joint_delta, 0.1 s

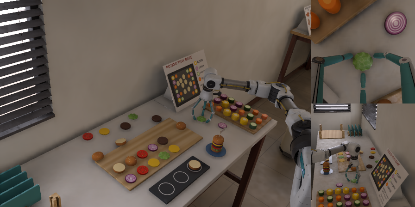R joints 73 81 -67 90 86 -90 -81, 512 -626 11, 0 0 -100, 0 100 0, 67, tips 0 -40 199, 35 20 199, -35 20 199. Torso joints 266. Base. Camera 442 1000 1113, 18 -82 -54, -96 -27 9

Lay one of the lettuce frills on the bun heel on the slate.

R500499500498499500498488t500508500i493496500m507496500 B500500500
